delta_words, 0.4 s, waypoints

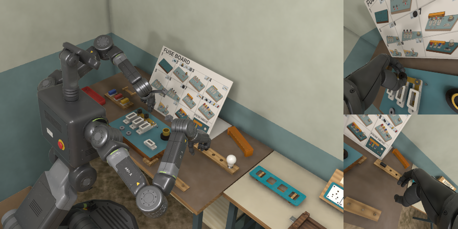R 118 1100 1157, 0 100 0, 74 0 67, 31, tips 15 24 124, 23 69 125, 6 70 125, -10 40 66, -22 39 60. L -98 1143 1506, 0 100 0, -11 0 -99, 17, tips 15 -30 124, 24 -61 125, 6 -63 125, -10 -42 56, -22 -42 51. Base. Camera 1272, 1 62 79, 100 -1 0

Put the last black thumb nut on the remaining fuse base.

R left 1 away 1 open 1t499500500m500501500r500500500l500500500 L right 13 down 33 near 24 ccw 3 close 15t501487497i499506498m500506498r500501501l500500500 B500500500
